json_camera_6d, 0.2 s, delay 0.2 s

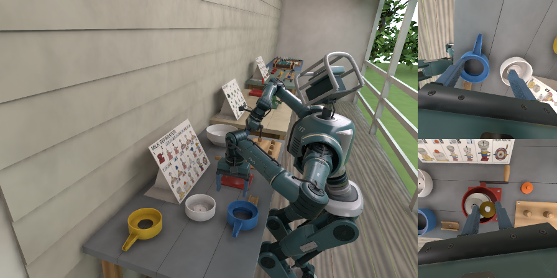R 173 -4 1392, -45 80 40, 8 -41 91, 31. L 85 192 1004, -4 92 40, -94 -17 28, 89. Base. Camera 1497, 4 -92 -40
{"right": {"position": [0.173, -0.004, 1.392], "rotation": [-0.887, -0.446, -0.120, 0.080, -0.406, 0.910], "gripper": 0.031}, "left": {"position": [0.085, 0.192, 1.004], "rotation": [-0.327, 0.364, -0.872, -0.944, -0.170, 0.283], "gripper": 0.089}, "base": [0.000, 0.000, 0.000]}

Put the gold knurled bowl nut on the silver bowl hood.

{"right": {"position": [0.163, 0.012, 1.363], "rotation": [-0.886, -0.448, -0.121, 0.079, -0.403, 0.912], "gripper": 0.022}, "left": {"position": [0.085, 0.193, 1.004], "rotation": [-0.327, 0.365, -0.872, -0.944, -0.170, 0.283], "gripper": 0.089}, "base": [0.000, 0.000, 0.000]}
